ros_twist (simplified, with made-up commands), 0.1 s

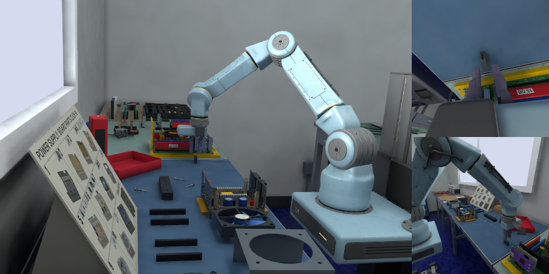R 456 -348 51, 0 0 -100, 100 -7 0, 19. Base. Camera 693 1067 411, -18 -96 -21, -98 17 6

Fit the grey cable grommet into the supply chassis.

twist: {linear: {x: 0.000, y: -0.002, z: -0.071}, angular: {x: 0.00, y: 0.00, z: 0.00}}
gripper: {position: 0.019}
cmd_vel: {linear: {x: 0.000, y: 0.000}, angular: {z: 0.00}}
